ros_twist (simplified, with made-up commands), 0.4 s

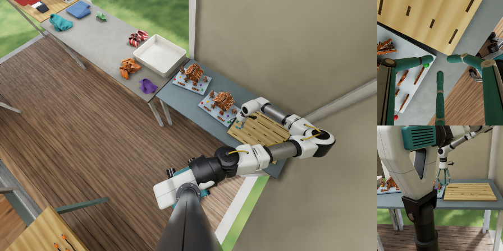R 253 -544 138, 2 -2 -100, -43 90 -2, 32, tips 0 -22 199, 19 11 199, -19 11 199. Base. Camera 22 -36 1186, 33 -14 -93, -40 -92 -1

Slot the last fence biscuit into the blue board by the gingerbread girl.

twist: {linear: {x: -0.032, y: -0.010, z: 0.056}, angular: {x: 0.00, y: 0.00, z: 0.00}}
gripper: {position: 0.032}
thumb: {thumb_x: 0.000, thumb_y: 0.000, thumb_z: 0.000}
index: {index_x: 0.000, index_y: 0.000, index_z: 0.000}
middle: {middle_x: 0.000, middle_y: 0.000, middle_z: 0.000}
cmd_vel: {linear: {x: 0.000, y: 0.000}, angular: {z: 0.000}}
